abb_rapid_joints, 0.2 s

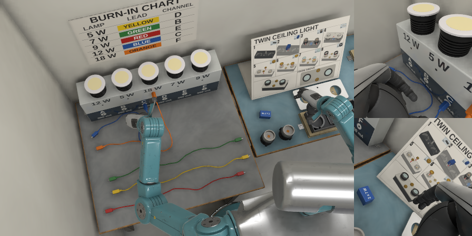R joints 24 33 -8 131 29 -105 27, 443 -271 154, -8 0 -100, 100 0 -8, 96, tips 15 -12 123, 21 106 124, 4 106 125. L joints 39 33 -12 104 18 -98 101, 584 345 164, 43 -39 -81, -27 -92 30, 18, tips 15 -24 124, 15 -70 125, 6 -43 74. Torso joints 281. Base. Camera 63 342 1445, 35 -9 -93, -27 -96 -1
T_ROB_R: MoveAbsJ [23.9,32.6,-7.7,131.5,29.3,-105.0,27.4], vmax, fine, tool0;
T_ROB_R: g_MoveTo 96.0;
T_ROB_R: Set_thumb [15.0,-12.0,123.1];
T_ROB_R: Set_index [21.2,105.6,124.3];
T_ROB_R: Set_middle [4.0,106.3,125.3];
T_ROB_L: MoveAbsJ [38.6,32.7,-12.4,103.8,18.4,-98.1,101.1], vmax, fine, tool0;
T_ROB_L: g_MoveTo 17.8;
T_ROB_L: Set_thumb [15.5,-23.9,124.5];
T_ROB_L: Set_index [15.2,-70.4,125.5];
T_ROB_L: Set_middle [6.3,-43.1,73.9];
Set_torso [281.0];
Set_base [0.0,0.0,0.0];

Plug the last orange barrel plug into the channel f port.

T_ROB_L: MoveAbsJ [39.6,36.1,-14.5,101.4,20.1,-96.6,93.2], vmax, fine, tool0;
T_ROB_L: Set_thumb [15.7,-23.6,124.4];
T_ROB_L: Set_index [15.0,-70.1,125.2];
T_ROB_L: Set_middle [6.4,-43.3,73.7];
Set_base [-0.1,0.2,0.0];
